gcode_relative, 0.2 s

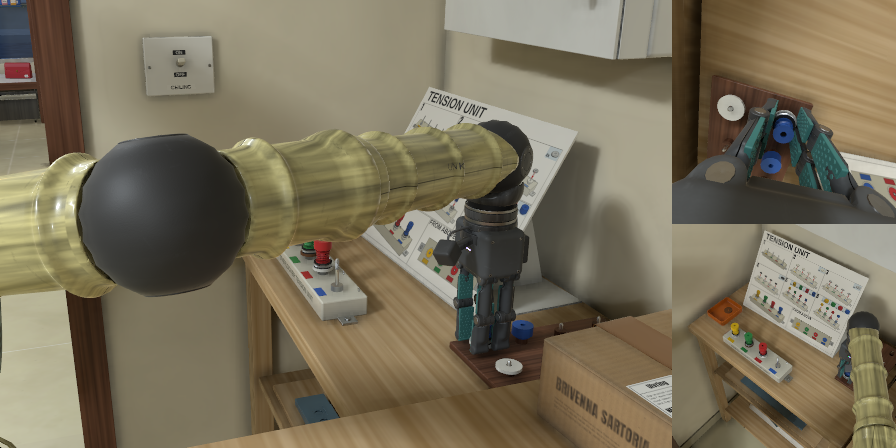R 847 13 -4, 1 0 -100, -37 93 0, 27. Camera 700 -866 443, -5 94 -33, 100 5 0

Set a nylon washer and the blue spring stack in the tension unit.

G91 G1 X0.1 Y-0.1 Z4.4 A0.0 B0.0 C0.0 S24.6
